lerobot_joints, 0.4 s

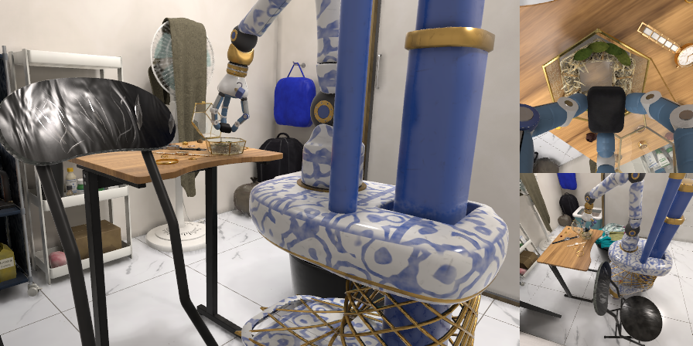R joints -3 0 -9 124 7 42 -40, 448 -20 774, 25 5 -97, 84 48 24, 37, tips 0 -27 147, 24 14 147, -21 12 145. Torso joints 274. Base. Camera -406 757 875, 66 -72 -21, -74 -68 2
{"j1.pos": -3.1, "j2.pos": 0.5, "j3.pos": -8.9, "j4.pos": 124.0, "j5.pos": 6.7, "j6.pos": 41.5, "j7.pos": -39.7, "grip.pos": 26, "thumb_x.pos": 0.0, "thumb_y.pos": -27.2, "thumb_z.pos": 146.6, "index_x.pos": 23.8, "index_y.pos": 13.8, "index_z.pos": 146.9, "middle_x.pos": -21.5, "middle_y.pos": 11.7, "middle_z.pos": 145.2, "t1.pos": 273.6, "forward.pos": 0.0, "left.pos": 0.0, "turn_left.pos": 0.0}

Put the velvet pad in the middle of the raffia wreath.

{"j1.pos": -2.6, "j2.pos": 3.6, "j3.pos": -9.1, "j4.pos": 126.0, "j5.pos": 8.8, "j6.pos": 36.7, "j7.pos": -42.8, "grip.pos": 15, "thumb_x.pos": 0.0, "thumb_y.pos": -22.4, "thumb_z.pos": 145.2, "index_x.pos": 20.9, "index_y.pos": 10.7, "index_z.pos": 145.8, "middle_x.pos": -19.4, "middle_y.pos": 9.0, "middle_z.pos": 144.3, "t1.pos": 273.6, "forward.pos": 0.1, "left.pos": 0.0, "turn_left.pos": 0.0}
